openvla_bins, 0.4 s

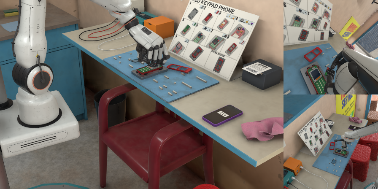R 48 -128 1709, 4 86 50, 89 20 -42, 14, tips 24 41 155, 24 92 157, 9 62 95, -14 59 84, -31 57 76. Base. Camera 791, -2 -87 -49

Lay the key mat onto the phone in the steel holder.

112 124 139 130 179 155 0 128 128 128 128 128 128 128 128 128 128 128 128 128 128 128 128 128 128
